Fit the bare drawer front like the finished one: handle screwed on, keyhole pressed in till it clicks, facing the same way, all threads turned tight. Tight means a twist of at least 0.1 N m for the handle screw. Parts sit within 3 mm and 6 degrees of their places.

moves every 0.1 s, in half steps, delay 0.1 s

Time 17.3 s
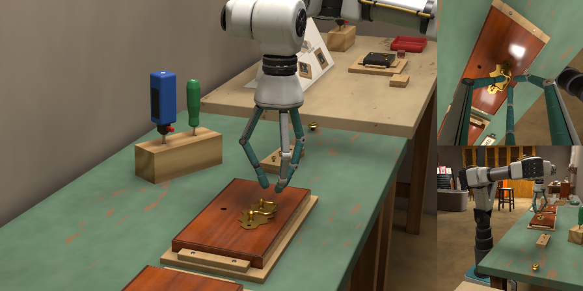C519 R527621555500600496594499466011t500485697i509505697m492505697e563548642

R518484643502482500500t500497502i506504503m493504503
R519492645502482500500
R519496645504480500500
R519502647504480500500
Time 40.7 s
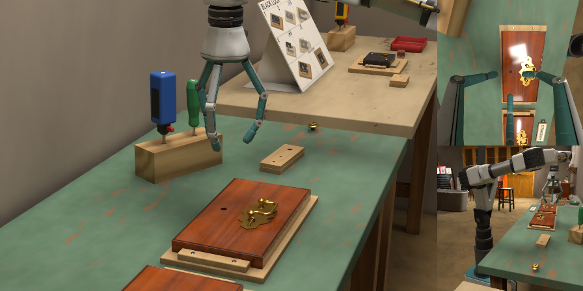C519 R503601558501600500561500421068t500460699i535520699m465520699e556537628

R437432623502534502500
R437438623502534500500
R437442625502534500500
R435446627502532500500
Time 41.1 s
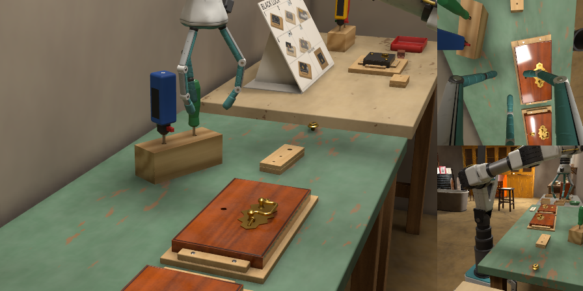C519 R492589579500600500544500410070t500459699i536520699m464520699e561532633

R435448627502532500500
R435454629502530500500
R435462627502526502500
R440472619502518502500
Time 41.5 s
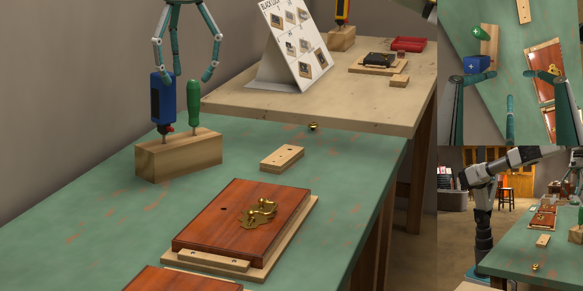C519 R481582599501600500528499404070t500459699i536520699m464520699e561530632

R447486604502512502500
R463504575
R477518544
R489518519
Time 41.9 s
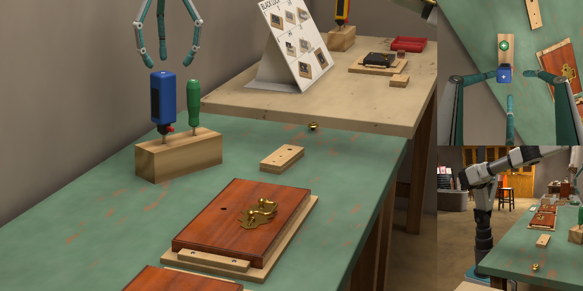C519 R474580614501600500522499402070t500459699i536520699m464520699e559530628

hold
hold
hold
hold
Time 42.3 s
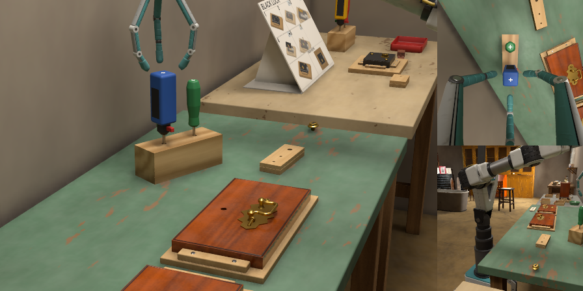C519 R472582617500600500521500402070t500459699i536520699m464520699e558532628

R504516498
R506536496
R506568496500502500500
R504590498
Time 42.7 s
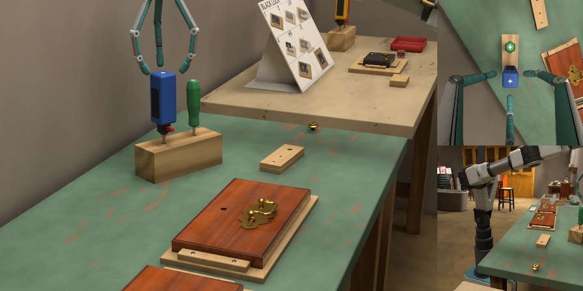C519 R473587617500600500521500402070t500459699i536520699m464520699e559534631

R502598496
R502596498
R502576496
R504554496t500503500i498499500m502499500
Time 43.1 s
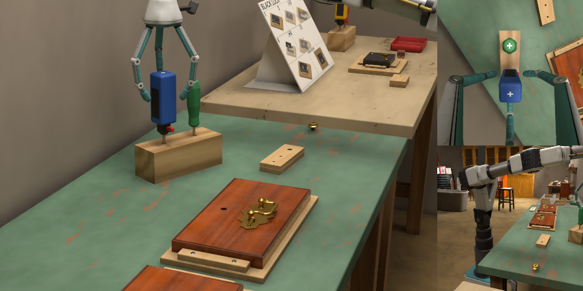C519 R473602617500600500521500402070t500459699i536520699m464520699e559541635

R502532496t500505500i496498500m504498500
hold
Rt500505500i496498500m504498500
Rt500505500i496498500m504498500
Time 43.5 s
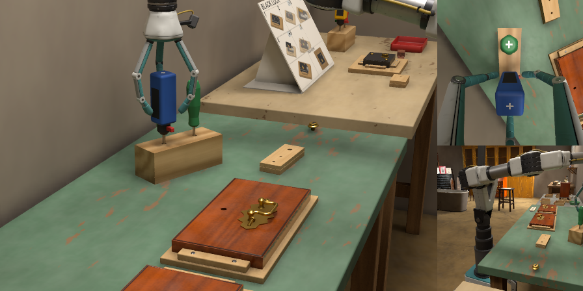C519 R473606617500600500520500402061t500464699i532518699m468518699e559543636

Rt500505500i496498500m504498500
R502498498t500505500i496497500m504498500
Rt500505500i496497500m504498500
Rt500499500i496497500m504498500
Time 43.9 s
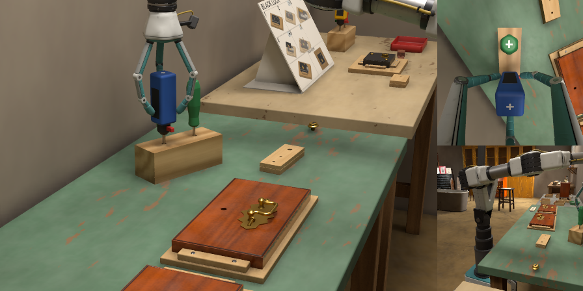C519 R473606617500600500521500402049t500470700i527515700m473516699e560543636

Rt500499500i496498500m504497500
Ri500501500m504497500
Ri501501500m504498500
Rt500505499i493496498m505497499
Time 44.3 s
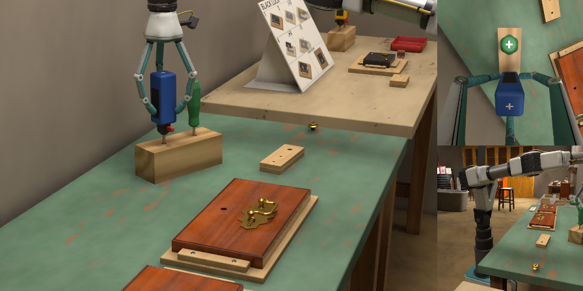C519 R473606617500600500521500402047t500468700i526515700m476513700e560543636

Rt500515496i481489494m517491494
Rt500524493i470483489m528484489
Rt500525492i469481488m530483487
Rm529483488
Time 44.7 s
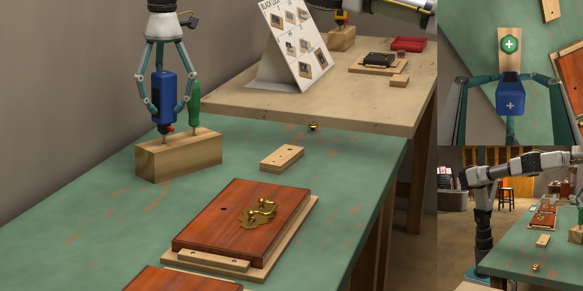C519 R473606617500600500521500402041t500472698i523515699m479512698e560543636

hold
Rt500522494i470480488
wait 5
R504494496i471479488
hold
hold
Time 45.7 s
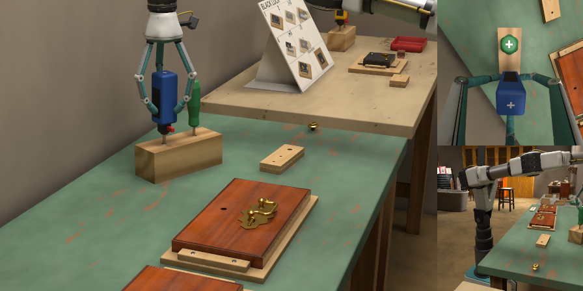C519 R473606617500600500521500402040t500472698i523515699m479512698e560543637

hold
R502494498t500517496i477484492m521488493
Rt500506499i492495498m507496498
R502492498t500499500i501500500m499500500
Rt500499500i501501500m499501500
R502492496t500499500i501501500m499501500
R502490496t500498500i501501500m499501500
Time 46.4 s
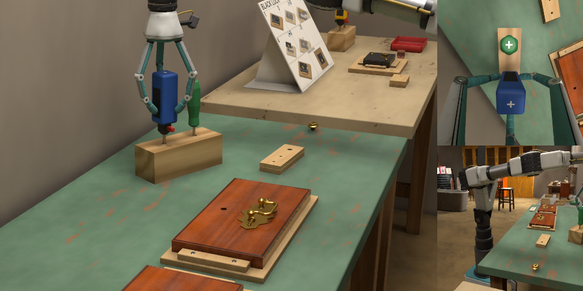C519 R473605617500600500521500402045t500470699i525516699m477513699e560543637

R502488496t500494500i506502500m494503500
R502484498t500488500i510504500m488506500
R502472498t500491501
R502460498t500496501m493504501
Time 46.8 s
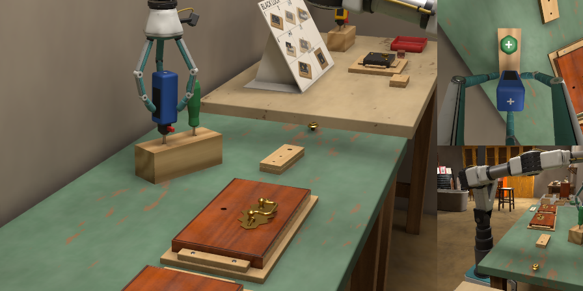C519 R473604617500600500521500402058t500463699i530518699m472517699e560542636

R502446496i502501500
R502440496
R502436498
R502434498
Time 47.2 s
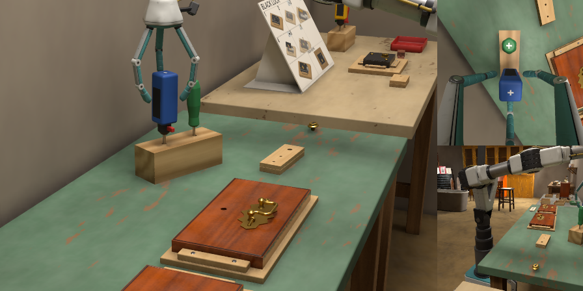C519 R473598616500600500521500402070t500459700i535521699m465521700e559539635

R502434498
R502434496
R502432496
R505434490
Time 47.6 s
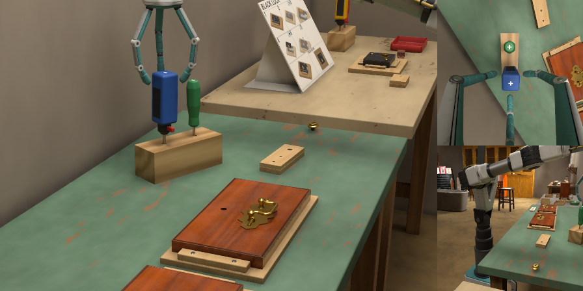C519 R473587617500600500521500402070t500459700i535521699m465521700e559533630

R519440464500494502500
R535454433500486502500
R551476402500470500500
R561498379500450500500
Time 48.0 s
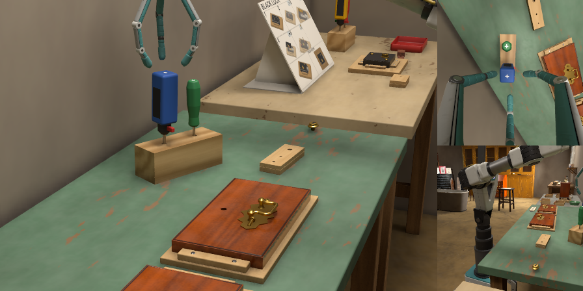C519 R475578611499600500524500403070t500459700i535521699m465521700e561529631

R566518367500428500500
R568532363500410500500
R570542365500398498500
R568548365500392498500
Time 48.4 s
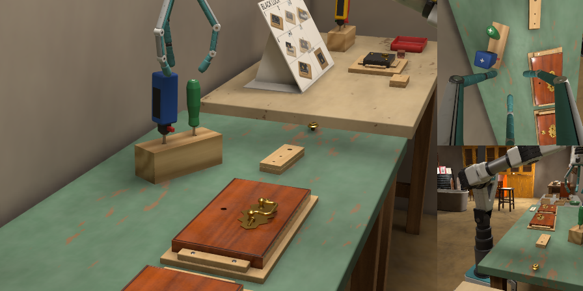C519 R485581592499600501558501418070t500459700i535521699m465521700e561530633

R568554367500390498500e485524491
R567560369498390498500
R567564369498390500500
R565568373498392498500
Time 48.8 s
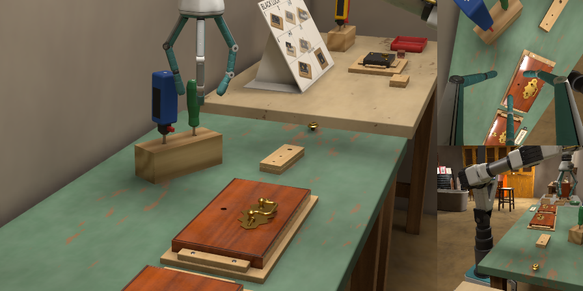C519 R495589572500600500593501464070t500459700i535521699m465521700e559534631

R563574375498392500500
R561580379500392498500
R560588383500396500500
R556596390500406500500
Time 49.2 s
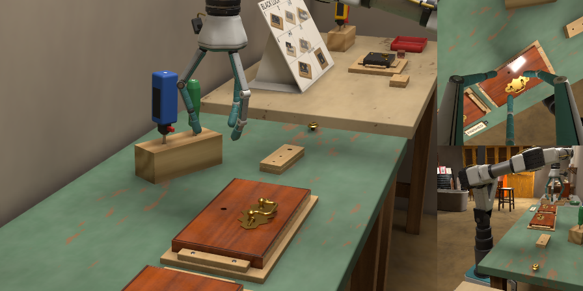C519 R505601553500600500598500520070t500459700i535521699m465521700e554541625

R547600406498424500500
R539598425498444500500
R526582450498466500500
R516564469500482500500
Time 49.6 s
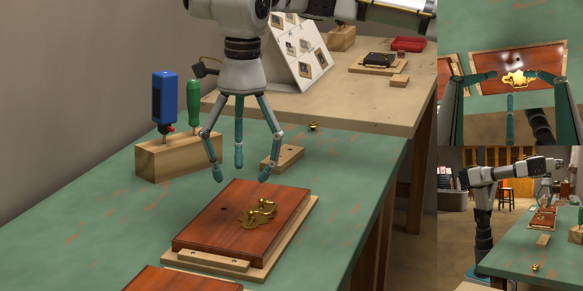C519 R512616539500600500582500557070t500459700i535521699m465521700e550549619

R509540485
hold
hold
hold
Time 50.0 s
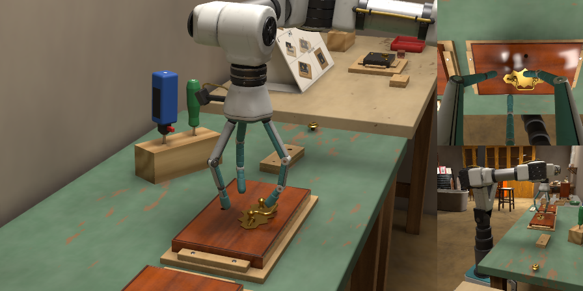C519 R513623537500600500579500561070t500459700i535521699m465521700e549552618

hold
hold
hold
R500500496
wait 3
R502500498
hold
hold
Rt500506502i499499502m501499501
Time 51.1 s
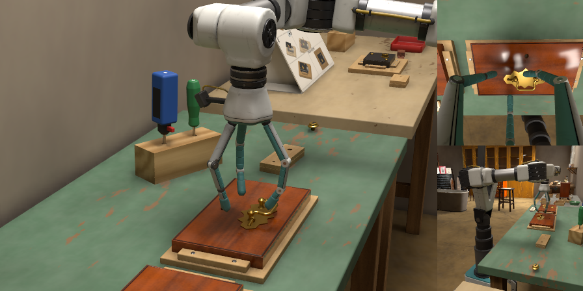C519 R513623537500600500579500561070t500459700i535521699m465521700e549552618

Rt500530505i489496507m506496506
Rt500564501i483494512m522487511
Rt500589486i465487510m530482511
Rt500587468i472489505m529482506
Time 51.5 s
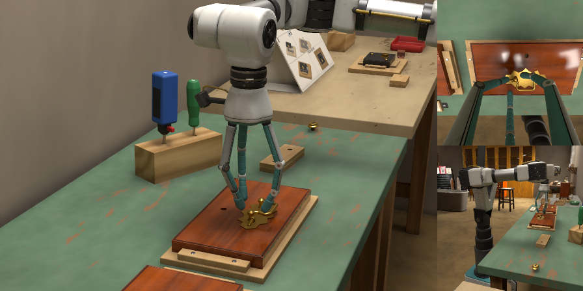C519 R513623537500600500579500561034t500524702i519516712m481511712e549552618

Rt500552474i481492501
Rt500526481i493497500m507495499
Rt500505496i497498499
Rt500483511i498496490m504499491
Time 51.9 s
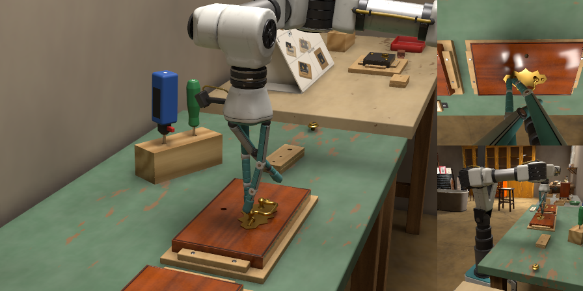C519 R513623537500600500579500561048t500579673i501509713m498498712e549552618

Rt500452524i504496468m496505467
Rt500434523i510498444m489510444
Rt500445513i513501445m484513452
Ri512502465m488510474
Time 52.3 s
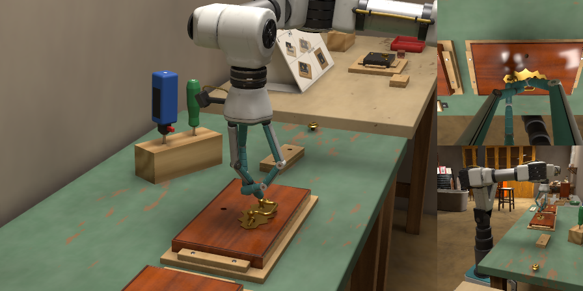C519 R513623537500600500579500561018t500523694i511504662m489501662e549552618

Rm498505490
Rt500494500i503502497m497503494
Rt500497500m498502494
R500500498i500500499
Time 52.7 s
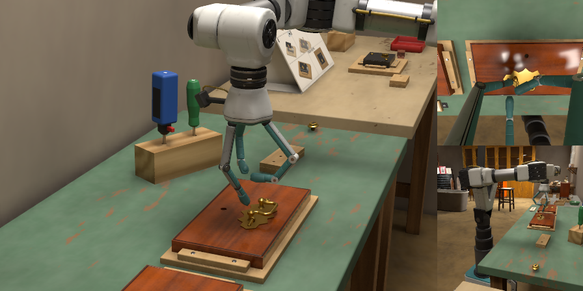C519 R513623537500600500579500561009t500501699i514508646m486508648e549552618

R500506496
R500510496
R500514496
R500514496
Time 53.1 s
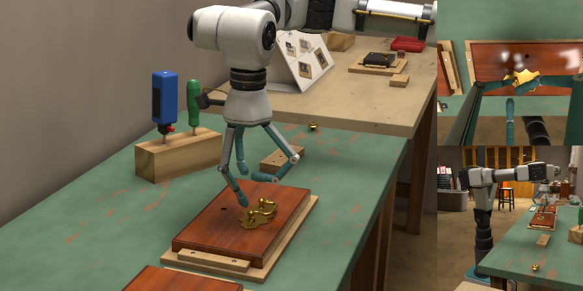C519 R513625537500600500579500561009t500500700i514508646m486508646e549553618

R500514496
R500514498
R500514498
R500514498
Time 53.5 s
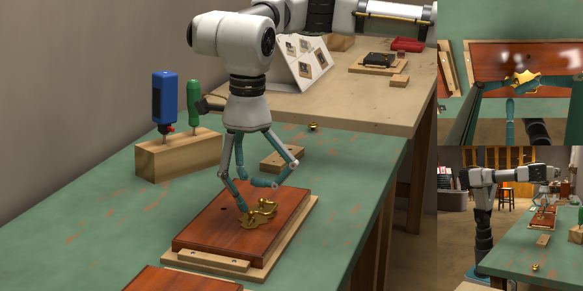C519 R512627537500600500579500561009t500500700i514508646m486508646e549554618

R502514498
R502514498
R502514496
R502514496
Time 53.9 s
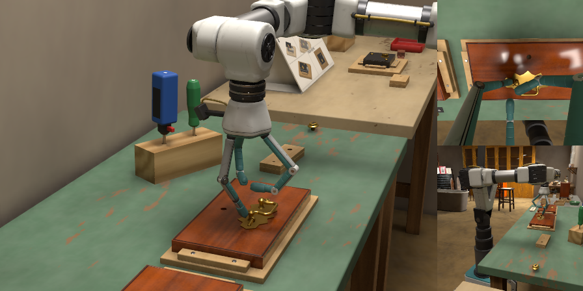C519 R513629537500600500579500561009t500500700i514508646m486508646e549555618

R500514496
R502512498
R506508500
R508504501
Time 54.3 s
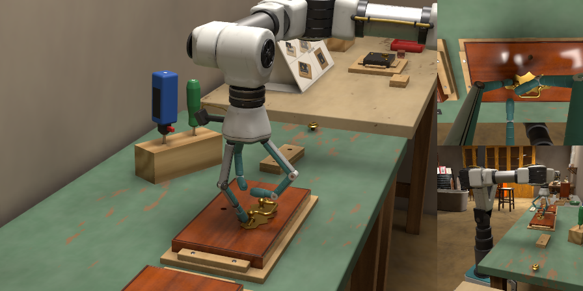C519 R512631536500600500579500561009t500500700i514508646m486508646e549556618

R510500501
R510500499
R512498497
R512498497
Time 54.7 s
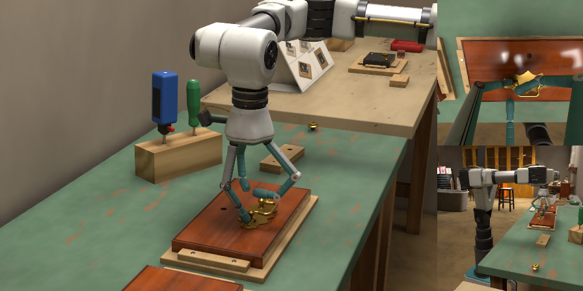C519 R514632537500600500579500561009t500500700i514508646m486508646e549556619

R512498495
R510498495
R510498493
R510498493
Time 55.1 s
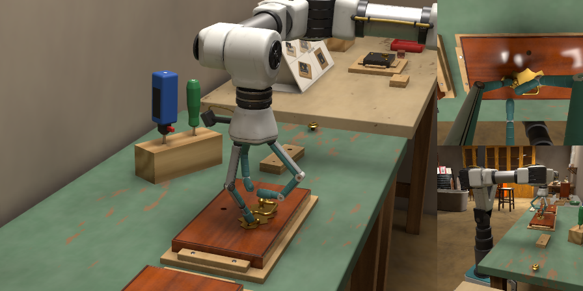C519 R516632537500600500579500561009t500500700i514508646m486508646e549556619

R509498491
R509498491
R507500489
R507500487
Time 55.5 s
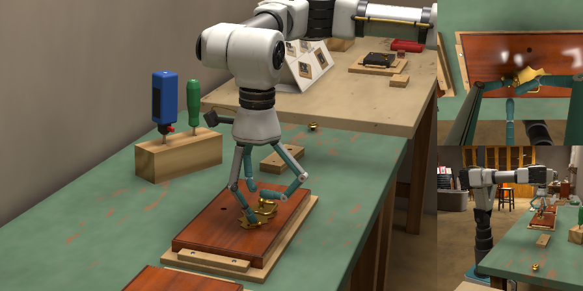C519 R517632536500600500579500561009t500500700i514508646m486508646e549556619

R505500488
R503498488
R503498488
R501498488
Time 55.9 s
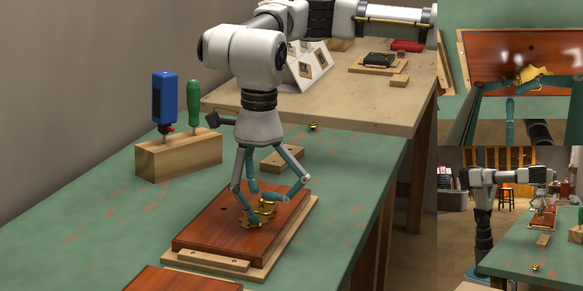C519 R517632534500600500579500561009t500500700i514508646m486508646e549556617

R501498488
R499498488
R497498488
R497498490
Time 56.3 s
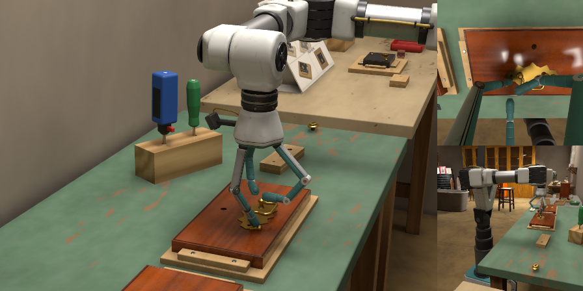C519 R517632533500600500579500561009t500500700i514508646m486508646e548556616

R499500492
hold
hold
hold
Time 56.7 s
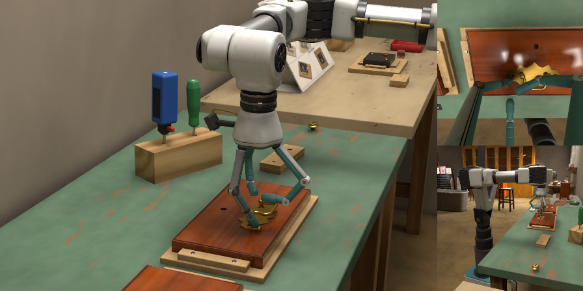C519 R517632532500600500579500561009t500500700i514508646m486508646e548556615

hold
hold
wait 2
R502498494t500499500
R501498490
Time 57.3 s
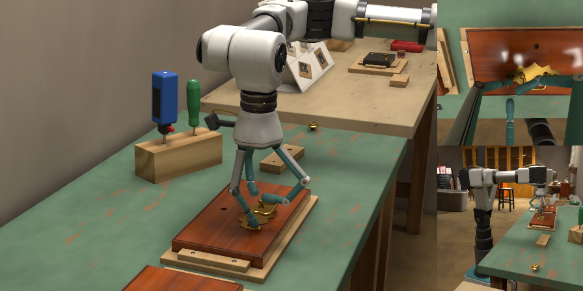C519 R517632532500600500579500561009t500500700i514508646m486508646e548556615

R501498486
R499498484
R499500486
R497500486
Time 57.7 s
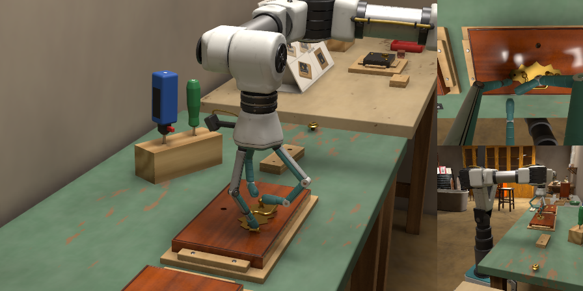C519 R517632530500600500579500561009t500499700i514508646m486508646e547556614

R497500486t500501500
R495500486
R495500486
R493500486
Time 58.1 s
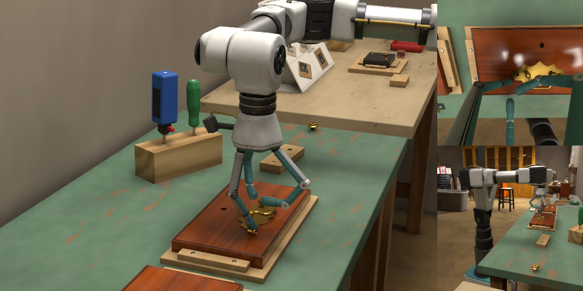C519 R516632529500600500579500561009t500500700i514508646m486508646e547556612

R493500488
R493500488
hold
R498496494
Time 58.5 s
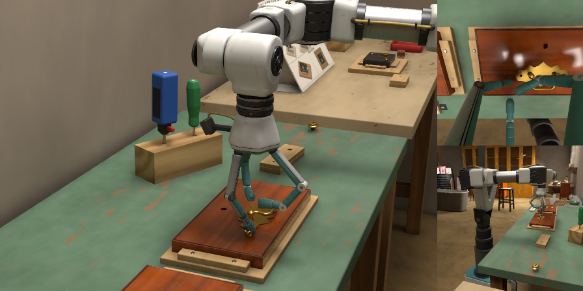C519 R515632527500600500579500561009t500500700i514508646m486508646e546557610

R500488498
R502478502
R504466502
R504460502
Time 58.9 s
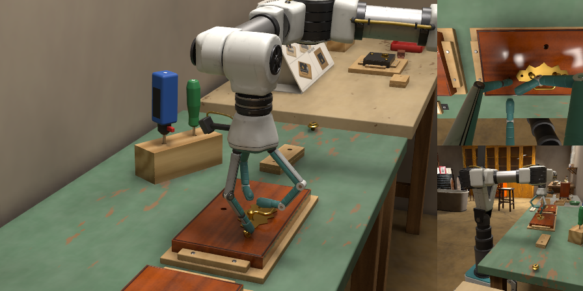C519 R515631527500600500579500561009t500500700i514508646m486508646e547555610

R502460500
R502466498
R500476498
hold
